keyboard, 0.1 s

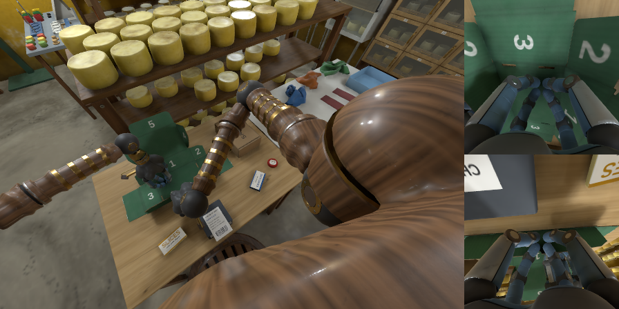R -212 755 261, -35 86 37, -89 -43 15, 17, tips 0 -18 179, 18 0 178, 0 18 180, -18 0 179. L -342 797 361, 19 98 -9, -95 21 23, 14, tips 0 16 177, 18 0 179, 0 -17 179, -18 0 179. Base. Camera 820, 0 84 55, 100 0 0

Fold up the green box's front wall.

R> d18 w1 k6 q1 l3 x1 L> z19
